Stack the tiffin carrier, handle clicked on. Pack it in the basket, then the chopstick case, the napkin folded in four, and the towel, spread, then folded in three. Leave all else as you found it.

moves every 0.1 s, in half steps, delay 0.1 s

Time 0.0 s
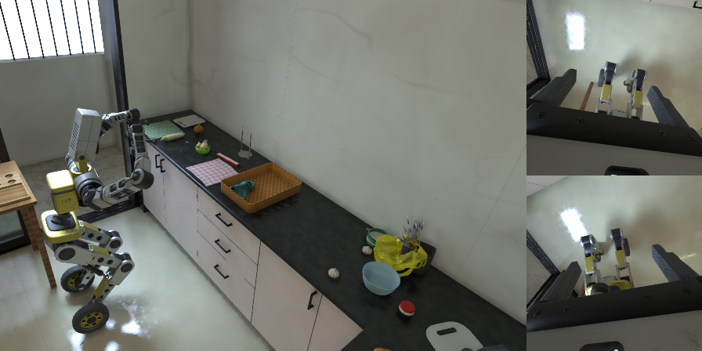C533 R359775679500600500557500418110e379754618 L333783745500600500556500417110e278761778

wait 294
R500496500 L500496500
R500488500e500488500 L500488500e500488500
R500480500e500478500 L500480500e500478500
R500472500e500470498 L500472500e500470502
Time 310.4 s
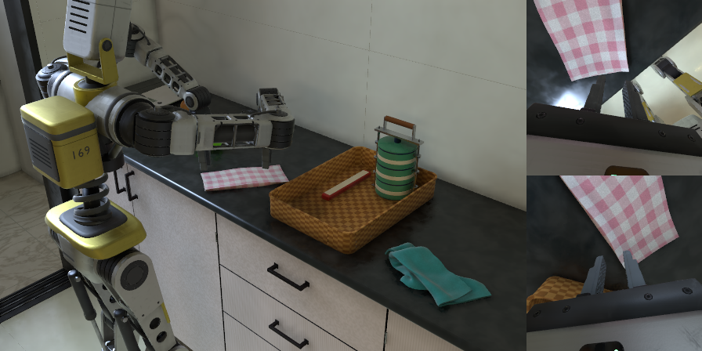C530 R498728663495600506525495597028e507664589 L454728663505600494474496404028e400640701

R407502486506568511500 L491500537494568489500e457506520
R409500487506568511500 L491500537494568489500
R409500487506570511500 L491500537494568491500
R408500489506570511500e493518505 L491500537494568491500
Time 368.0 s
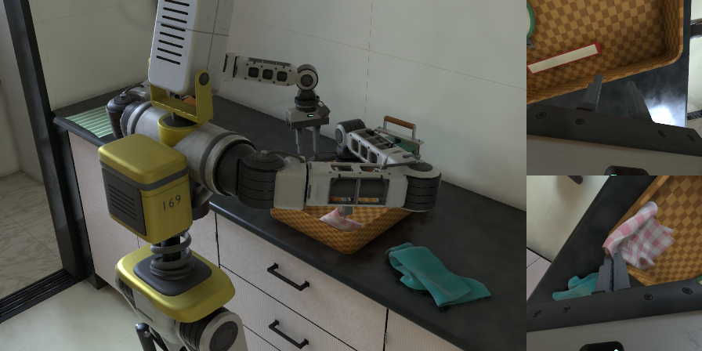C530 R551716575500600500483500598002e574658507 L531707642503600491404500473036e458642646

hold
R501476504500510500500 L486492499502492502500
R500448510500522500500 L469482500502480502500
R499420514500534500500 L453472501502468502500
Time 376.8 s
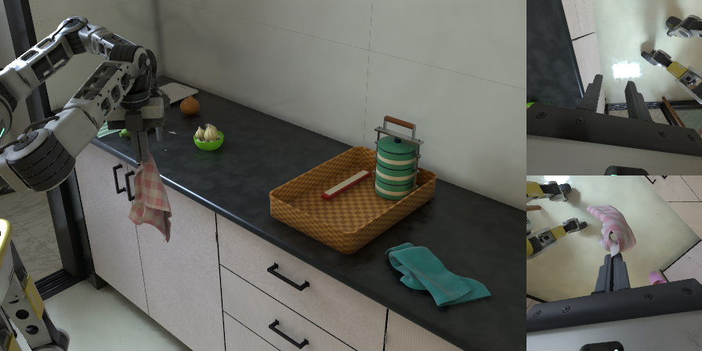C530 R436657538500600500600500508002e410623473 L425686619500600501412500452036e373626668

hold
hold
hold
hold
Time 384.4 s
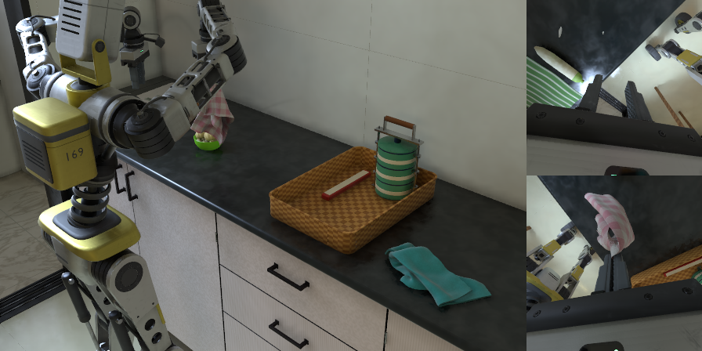C530 R464672685500600500589500546002e478625615 L399683718500600500475500403036e329634702

R537576468500490500500
R537574468500490500500
R538572469500490500500
R539572467498490500500e536530470
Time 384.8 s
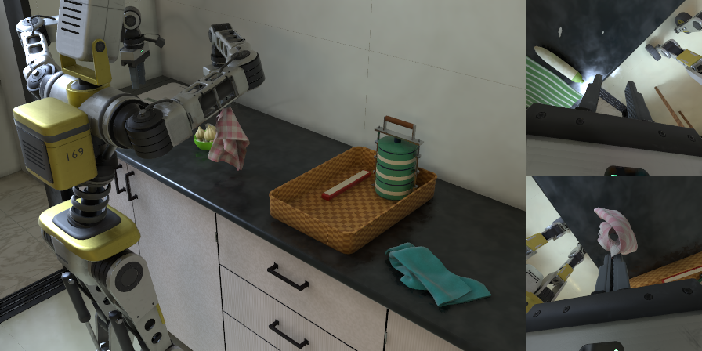C530 R472688678500600500585500553002e489633609 L399683718500600500475500403036e329634702

R539570465498490500500e535528464
R539570465500490500500e533528467
R539570465500492502500
R541570465500492500500
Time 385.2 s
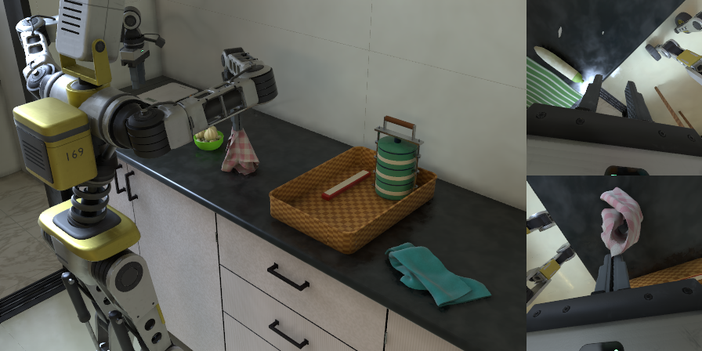C530 R480704670500600500581500559002e497640601 L399683718500600500475500403036e329634702

R541568465500490500500
R539562467500492500500
R537556468500492500500
R535550468500494500500
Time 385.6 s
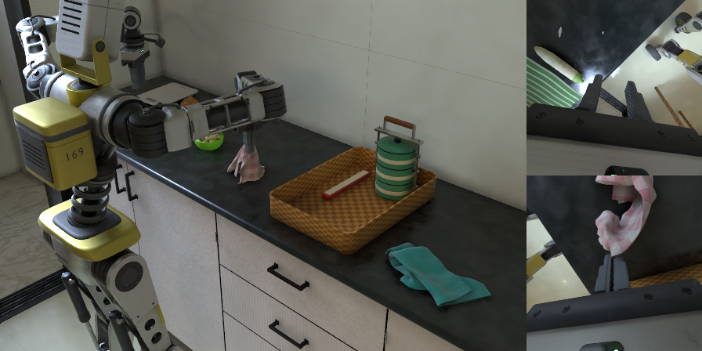C530 R489718663500600500577500564002e503648594 L399683718500600500475500403036e329634702

R535546468500494500500
R537544468500494500500
R539542467500494500500e511510472
R539542467500494500500e511510472 Le500502500
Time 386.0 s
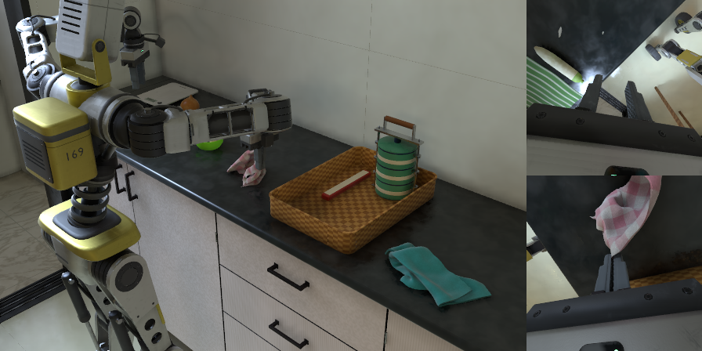C530 R498729655500600500573500568002e507653586 L399683718500600500475500403036e329633702

R539542467500494500500
R534538470
R529528475500496498500
R516520483
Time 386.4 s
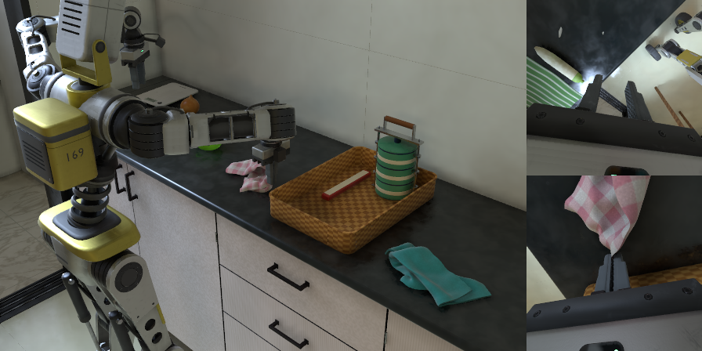C530 R505737649500600500571500570002e508656582 L400683718500600500475500403036e329634702

hold
hold
hold
hold
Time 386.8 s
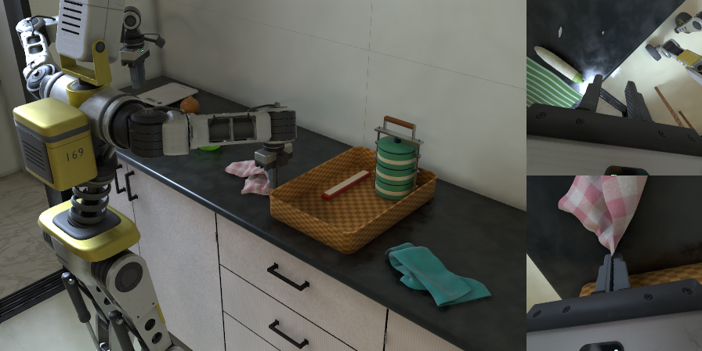C530 R506738647500600500570500571002e509657580 L399683718500600500475500403036e329634702

hold
R500500502500500500528 L514508488500494500540
L533518476500488500540
L556528460500482500526
R502498498 L573536449500476500500
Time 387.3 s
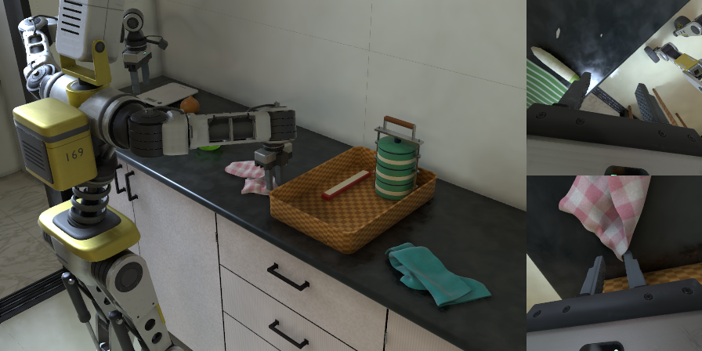C530 R506738648500600500570500571030e509657580 L403685716500600500479500402076e332634703

R507492493 L583540440500474500500e578480517
R512484488 L587542437500472500500e591480513
R513470486 L588544433500470498500e594490510
R510456488 L590546434498468498500e599498504
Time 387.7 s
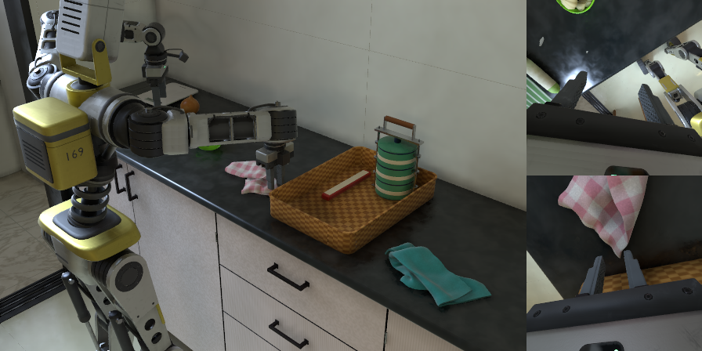C530 R507737646500600500570500571030e509656579 L420693703499600500498500400080e349630706

R505442483500504502500 L590546435498470498500e604500497
R501436474500508502500 L590546435500470500500e608504490
R498428455500514500500 L590544435500470500500e607510482
R495420440500520500500 L590544435500470498500e607516473
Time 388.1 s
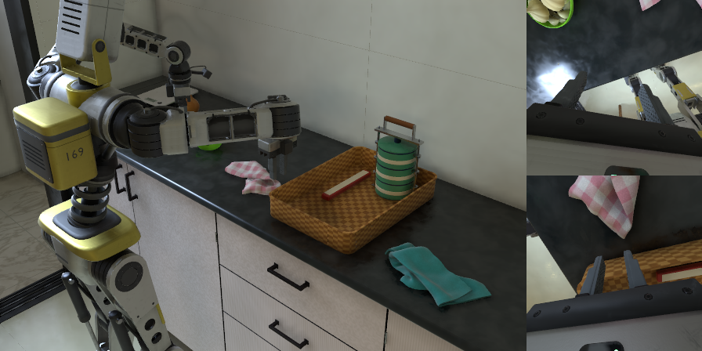C530 R509725642500600500572500569030e511650572 L439704689499600500521500402080e372630706

R499416431500522502500 L590544435500470498500e602522466
R506416426500520502500 L592544434500470498500e602530458
R514420423498520502500 L592544434500470498500e597530449
R520422424498518502500 L589544437500470498500
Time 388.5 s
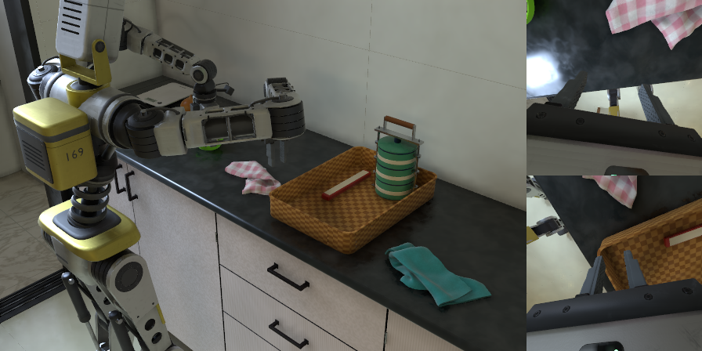C530 R509707628500600501582500557030e512642556 L459714674499600500543500410080e395635698

R524426427498518500500 L580540444500472498500
R525432433500516500500 L570534450500476498500
R518448448500512502500 L553524465500482498500
R513464464498508502500 L535516478500488498500
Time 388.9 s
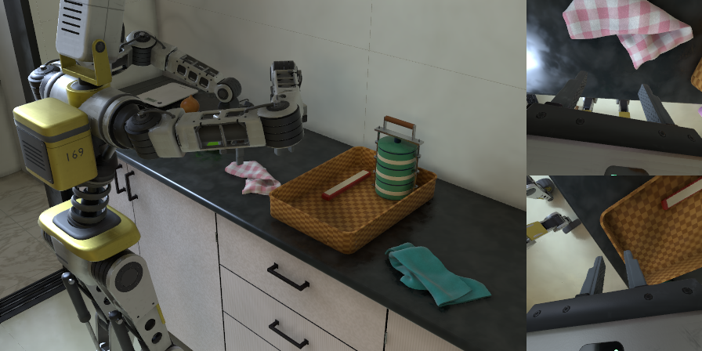C530 R514691612500600501589500546030e509639539 L476722661499600500561500420080e413643685

R507482483 L516508493
R503494494 L504502499
hold
hold
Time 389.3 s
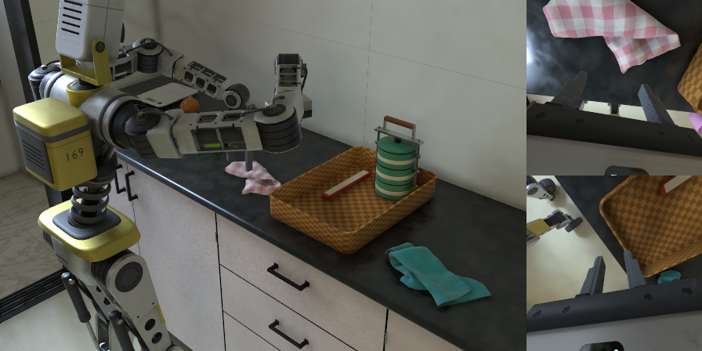C530 R515686607499600500590501543030e508639536 L481725658500600500565500424080e417646682

hold
hold
L507520495500500500460
L516540491500502500460e521526477
L521554486500502502460e524534468
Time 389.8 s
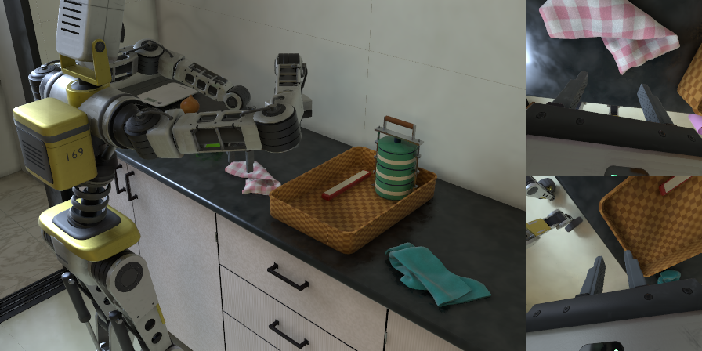C530 R515686607499600500590501543030e508639536 L482727657500600500565500424062e417647681

Re498494498 L521556484500502500489
L515550487
L509538494
L507532497
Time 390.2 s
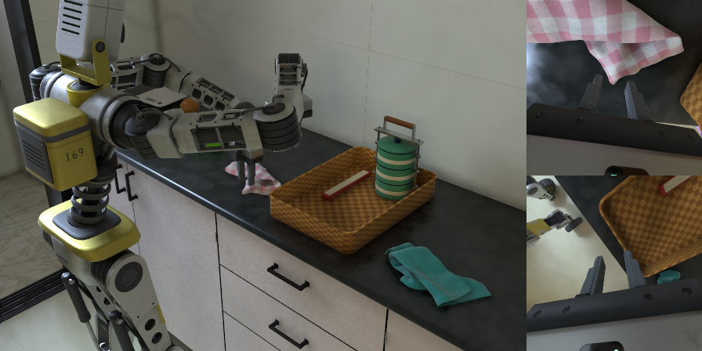C530 R515686607499600500590501543030e508638536 L485738654500600500564500423036e422655674

L504530499
L500530500
L500526500
L500516500
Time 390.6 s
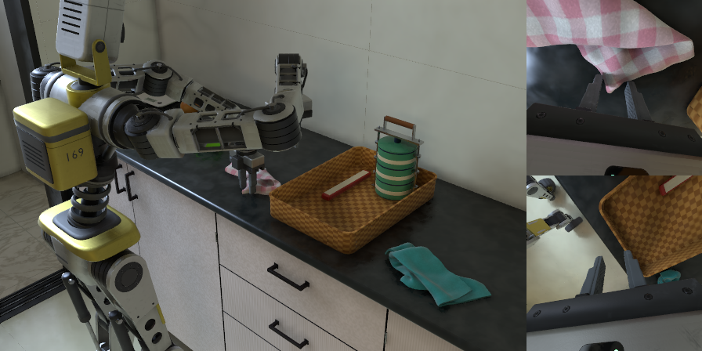C530 R515686607499600500590501543030e508638536 L486745654500600500564500423036e423660672

hold
hold
L500508500500500502490
L500508500500500502490
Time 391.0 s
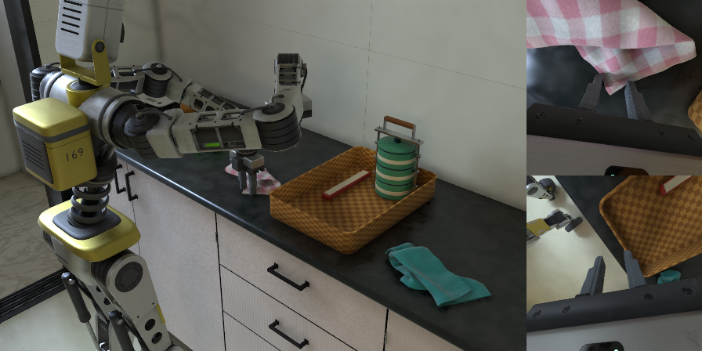C530 R515686607499600500590501543030e508638536 L486746654500600500564500423034e423661672

L498508500500500502490
L498508500500500500490
L496508499500500500492
L496508501500500502492
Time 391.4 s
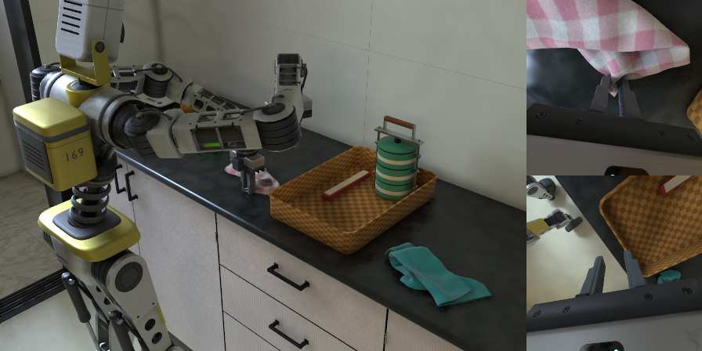C530 R515686607499600500590501543030e508638536 L487746654501600500564499423007e423661671

hold
L498508500500500502495
hold
hold
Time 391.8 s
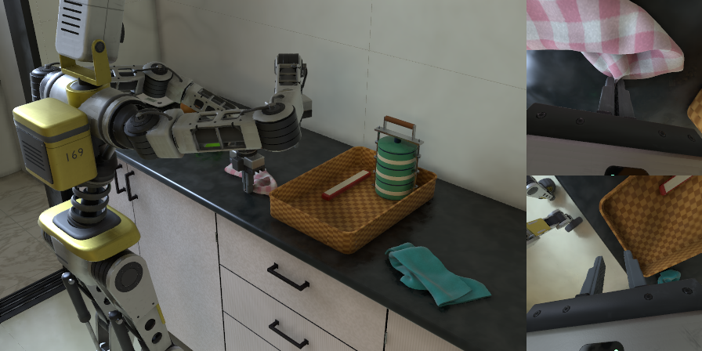C530 R515686607499600500590501543030e508638536 L486746654500600500564500423003e423661671

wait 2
L498490502
L498470502
L500444502
L498430500
L500434500e496454511
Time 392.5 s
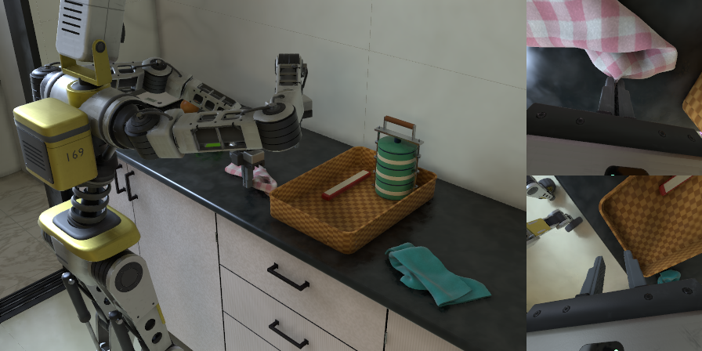C530 R515686607499600500590501543030e508638536 L486737654500600500564500423003e422654675

L500448500e497462506
L500470500
hold
hold
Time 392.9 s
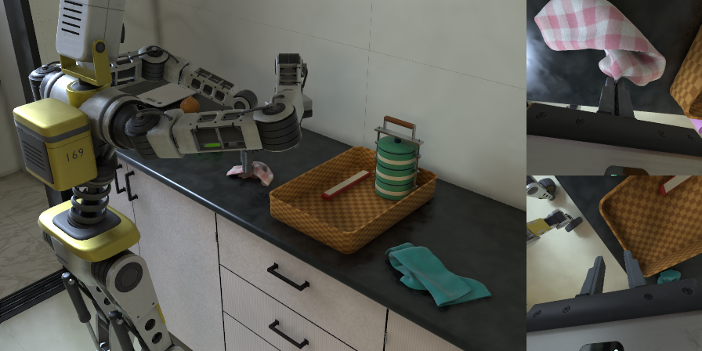C530 R515686607499600500590501543030e508638536 L486728654500600500564500423003e421649675

hold
hold
R510500481 L499478504500502500500
R521500463 L498452510500504500500
R526500458 L499424514500508498500
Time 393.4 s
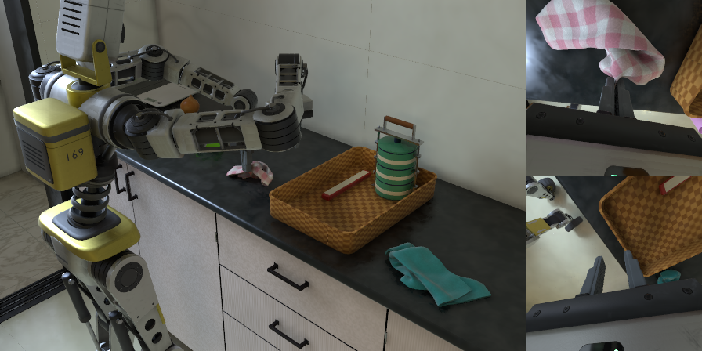C530 R516686606499600500590501543030e508638534 L486726655500600500563500422003e421648676

R523500466 L499406516500510500500e486448512
R512500480 L498392520500512500500e486440508
R503500493 L498388520502512500500e485442503
L498388520502514500500e484448501
